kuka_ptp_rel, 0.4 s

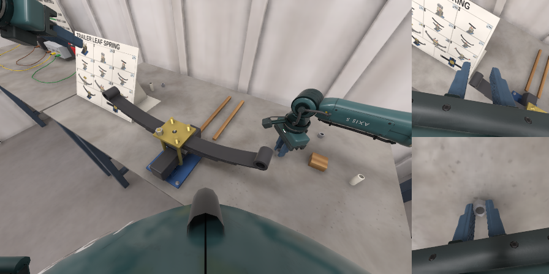R joints 75 55 -88 101 -101 81 -53, 455 -269 22, 0 0 -100, 99 16 0, 18. L joints 91 70 -61 107 -102 74 26, 544 334 351, 74 -14 -66, -18 -98 0, 32. Torso joints 406. Base. Head 0 48. Camera 108 0 482, 67 0 -74, 0 -100 0

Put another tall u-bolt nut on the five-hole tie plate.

R: PTP_REL {A1 6.18, A2 -2.13, A3 -0.19, A4 2.61, A5 4.69, A6 4.40, A7 -6.24}
R: GRIP(0.5)
L: PTP_REL {A1 0.13, A2 -0.10, A3 0.06, A4 -0.12, A5 0.06, A6 0.17, A7 -0.05}
SET_torso({t1 -1.1})
